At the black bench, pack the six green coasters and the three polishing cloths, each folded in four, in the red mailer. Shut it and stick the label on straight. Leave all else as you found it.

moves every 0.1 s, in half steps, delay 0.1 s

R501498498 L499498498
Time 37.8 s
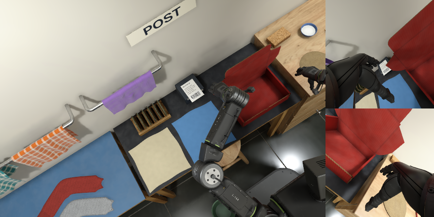C567 R607840401500600500445500584081t513490603i518589604m503589605r489590602l476588586e688814353 L511798373500600500555500416081t513510603i518411604m503410605r489410602l476412586e492768285

E510499
E534497
R499498496 E568494
E602490
L500500496 E626488
E634487
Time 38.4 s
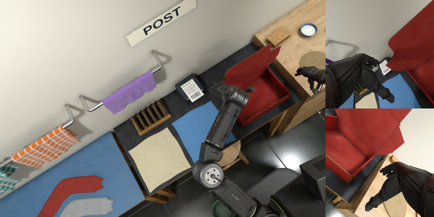C567 R607840401500600500445500584081t513490603i518589604m503589605r489590602l476588586e688815353 L511798373500600500555500416081t513510603i518411604m503410605r489410602l476412586e492768285

E626488
L500498497 E601491
E565494
hold
hold
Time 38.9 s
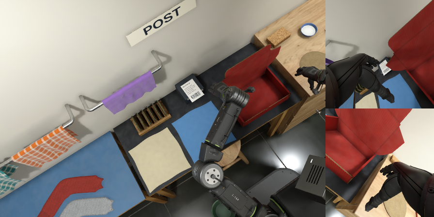C567 R607840401500600500445500583081t513490603i518589604m503589605r489590602l476588586e688815353 L511798373500600500555500416081t513510603i518411604m503410605r489410602l476412586e492768285

hold
hold
hold
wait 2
R501490497e498496501 L498490496e501494502
R501476497e498480501 L498476496e501478502
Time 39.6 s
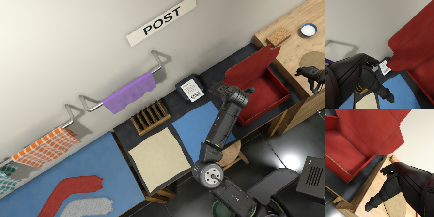C567 R607840401500600500445500584081t513490603i518589604m503589605r489590602l476588586e688815353 L511798373500600500555500416081t513510603i518411604m503410605r489410602l476412586e492768285

R501456497e497466503 L500456496e501462502
R499442498e495460504 L500442496e503450503
R498436496e494458505 L500438496e503448503
R499444498e495456504 L499444498e502448504
R501444497e498452501 L499444498e501448502
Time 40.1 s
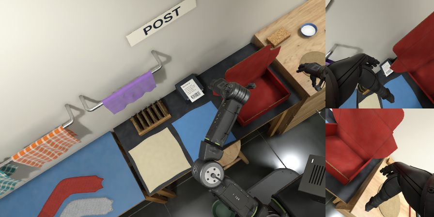C567 R607830401500600500445500583081t513490603i518589604m503589605r489590602l476588586e688808354 L511788373500600500555500416081t513510603i518411604m503410605r489410602l476412586e492760285

R501446497e498450501 L499446498e501448502
R500450496e500448500 L500452496e498450501
R500466496e503452497 L500466496e496460502
hold
hold
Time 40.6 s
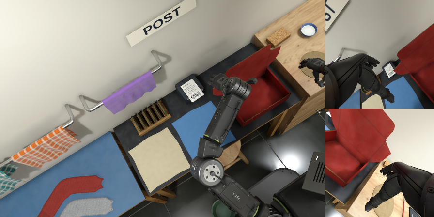C567 R607820401500600500445500583081t513490603i518589604m503589605r489590602l476588586e688796354 L511779373500600500555500416081t513510603i518411604m503410605r489410602l476412586e492749285

hold
hold
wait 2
L498498496
L494498501503502503500
L484496509509504509500
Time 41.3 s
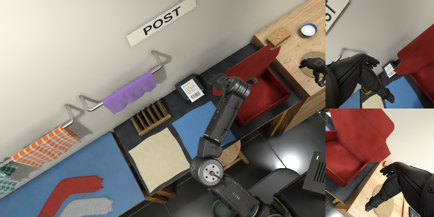C567 R607820401500600500445500584081t513490603i518589604m503589605r489590602l476588586e688794353 L511778373500600500555500416081t513510603i518411604m503410605r489410602l476412586e492748285

L474492521514506516500
L465488529520510524500
L456484538526514532500
L448478544531520543500
L443470548535526552500
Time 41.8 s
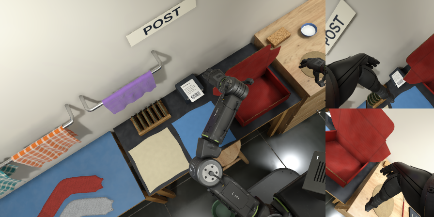C567 R607820401500600500445500583081t513490603i518589604m503589605r489590602l476588586e688794353 L504776380485598513547519414081t513510603i518411604m503410605r489410602l476412586e491749285

L446462551537532562500
L453456550535540572500
L463454548533546582500
L478456543529554592500e483512486
L497464537524560601500e482512484
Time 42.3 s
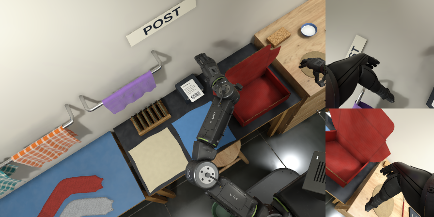C567 R607820401500600500445500583081t513490603i518589604m503589605r489590602l476588586e688794353 L493767392449573545504554416081t513510603i518411604m503410605r489410602l476412586e488751283

L517480527518566611500e482514484
L536504516508570617500e477520484
L548536504498572624500e477522484
L555572490488576631500e477522484
L552610474479576635500e476524482
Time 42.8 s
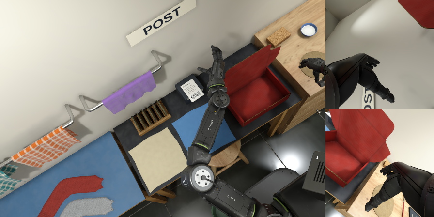C567 R607820401500600500445500583081t513490603i518589604m503589605r489590602l476588586e688794353 L498764399442518579426529439081t513510603i518411604m503410605r489410602l476412586e484754279

L542644457469576638500
L520672438460574637500e478522481
L493688422453570638500e480522481
L459696406446566637500e480524481
L426692396443560634500e482522480
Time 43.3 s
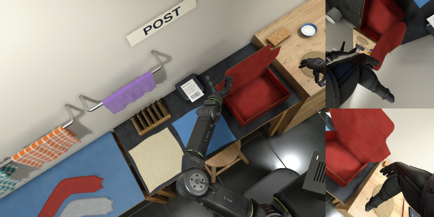C567 R607820401500600500445500583081t513490603i518589604m503589605r489590602l476588586e688794353 L505797388487502599426433492081t513510603i518411604m503410605r489410602l476412586e479758274

L397678387439554631500e483522482
L376654383438548628500e485518483
L361624384438542623500e486518484
L355592391441536615500e489516485
L355562399444530609500e489516485
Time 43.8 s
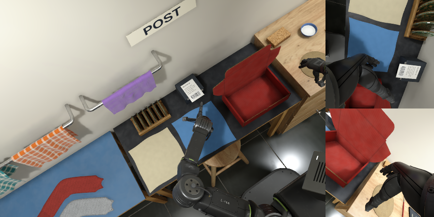C567 R607820401500600500445500583081t513490603i518589604m503589605r489590602l476588586e688794353 L482833365505543590517411542081t513510603i518411604m503410605r489410602l476412586e475762269

L363536409449524600500e492512486
L377514420455520593500e492512488
L392496433461514584500e493512490
L411484444469512576500e494510492
L426478455475508564500e495510494
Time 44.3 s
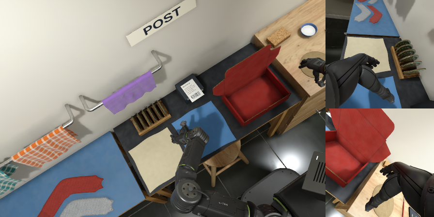C567 R607820400500600500445500584081t513490603i518589604m503589605r489590602l476588586e688795353 L454839347479567572574462556081t513510603i518411604m503410605r489410602l476412586e472765265

L443478462479506554500e496508495
L458480471484504542500e497508497
L471482480488502532500e497506499
L483488488494502520500
hold
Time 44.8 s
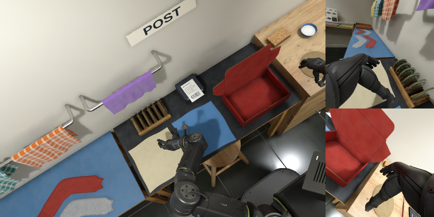C567 R607820400500600500445500583081t513490603i518589604m503589605r489590602l476588586e688795353 L442835340460565564584498555081t513510603i518411604m503410605r489410602l476412586e471767263

hold
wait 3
L501498497
L500496496
hold
hold
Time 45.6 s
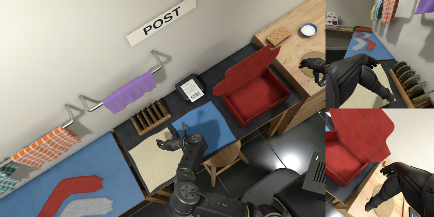C567 R607820401500600500445500584081t513490603i518589604m503589605r489590602l476588586e688795353 L442834340458564564584500555081t513510603i518411604m503410605r489410602l476412586e471767263

hold
R521500493500498500500 L510498507500502500500t500498501i500502501m500503500r500503500l500502501
R540500486500494500500 L521496517500504500500t500495501m500501500r500506500l500504502
R564498477502492499500 L534492526499508498500t500484503i500508502m500504500
R581494471500490500500 L544490533499510498500t500498501i500504501m500505500l500501501
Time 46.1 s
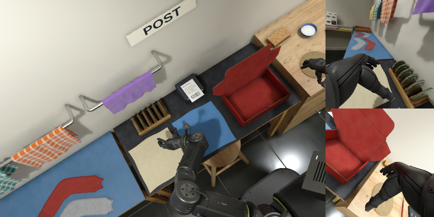C567 R611820399501600500443501582081t513490603i518589604m503589605r489590602l476588586e691786349 L444834342459564565585500553081t513506604i518413605m503412605r490415602l476415587e471767264

R595494467501490502500 L548490537497510499500t500497500i500507500m500510500r500507500l500504502
R604494468501490502500 L550490543497512499500t500494499i500510499m500512500r500512500l500506503
R606496467501490502500 L551490545497512499500i500509499m500512500r500512500l501508503
R604498468500488500500 L551490545499512498500i500510500m500512500r500512500l501508502
R595498467500488500500 L549492539499512498500t500496499i500512500m500512500r500511500l500510501e519490536
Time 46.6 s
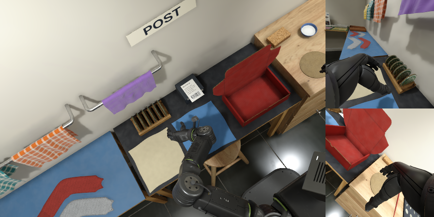C567 R631819393499600501437499577081t513490603i518589604m503589605r489590602l476588586e698760325 L454832350465566566589500546054t513495605i518427605m503428605r490428602l477423591e474766270

R583498471499490498500 L543492535499510498500t500492499i500512500m500511500r500506500l500513501
R566498476499492498500 L535492528499508498500t500491500i500505500m500505500r500505500l500511500
R552498483497494499500 L525494521499506498500t500490500i500504500m500504500r500505500l500505500
R530498488497496499500 L514496511t500495499i500505499l500502500
L506498504500504500500t501484497i500511498m500506499l500501500
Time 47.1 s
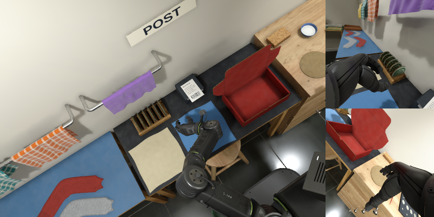C567 R647819388499600501432499573081t513490603i518589604m503589605r489590602l476588586e702762309 L462831357470567568591500541031t513484605i518440605m503440605r490440602l477438592e478764277

Lt500497500i500500501m500501500
Lt500493499i500502500m500501499
L499498498500500500500t499505501i500495500m500498500
Li500497500
L501498497m500498501
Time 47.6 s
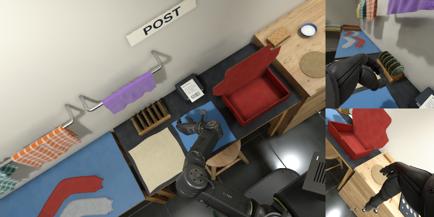C567 R648819387500600500432500573081t513490603i518589604m503590605r489590602l476588586e702762308 L463831358471567568592500540022t513477604i518443605m503442605r490441602l477439592e478764277

hold
hold
R500498496
R500496496
hold
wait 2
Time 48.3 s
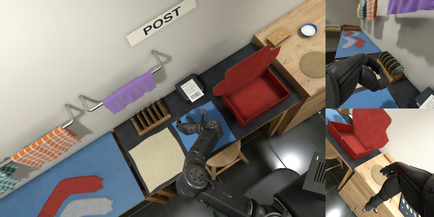C567 R648819387500600500431500573081t513490603i518589604m503590605r489590602l476588586e702762308 L463831358471567568592500540027t512480604i518441605m503441605r490441602l477439592e478764277

L499500498 B501500501
B508497509
B522491524
B536486539
B544483548
